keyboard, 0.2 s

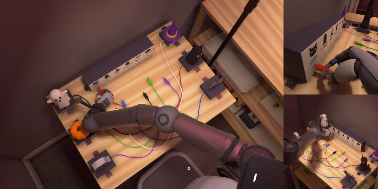R -162 1030 318, -37 75 55, 83 0 55, 2, tips 13 29 104, 13 50 105, 5 38 53, -9 36 47. Base. Camera 1064, 1 96 29, 100 -1 0

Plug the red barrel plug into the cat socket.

> a1 w1 x2 thumb 1 10 -6 index 3 -11 -7
